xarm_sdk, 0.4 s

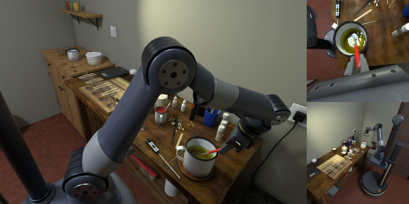R 467 -213 146, -4 34 -94, 99 13 0, 15. Base. Camera -37 -328 618, 61 58 -54, 71 -71 4
arm.set_servo_cartesian([467.4, -213.2, 146.2, 179.9, -20.1, 97.6])
arm.set_gripper_position(119)
base.move(0.0, 0.0, 0.0)

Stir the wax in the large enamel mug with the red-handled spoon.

arm.set_servo_cartesian([469.0, -215.7, 142.0, 180.1, -21.8, 97.6])
arm.set_gripper_position(274)
base.move(0.0, 0.1, 0.0)
